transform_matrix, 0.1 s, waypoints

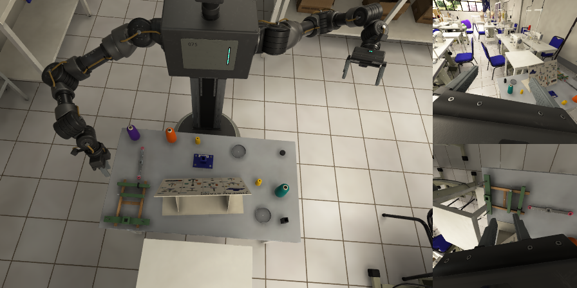R 522 -437 252, 35 14 -93, -90 -22 -38, 34. L 223 594 578, 92 -33 -24, -37 -91 -19, 110. Base. Camera 871 -4 1388, -40 4 -92, -1 100 5
right matrix: 0.262 -0.899 0.351 0.522 -0.964 -0.224 0.145 -0.437 -0.051 -0.376 -0.925 0.252; gripper: 0.034
left matrix: 0.157 -0.372 0.915 0.223 -0.260 -0.909 -0.325 0.594 0.953 -0.187 -0.239 0.578; gripper: 0.110
base: 0.000 0.000 0.000

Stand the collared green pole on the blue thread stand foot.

right matrix: 0.117 -0.979 0.167 0.526 -0.952 -0.063 0.298 -0.418 -0.282 -0.194 -0.940 0.159
left matrix: 0.156 -0.372 0.915 0.223 -0.259 -0.909 -0.325 0.594 0.953 -0.186 -0.239 0.578
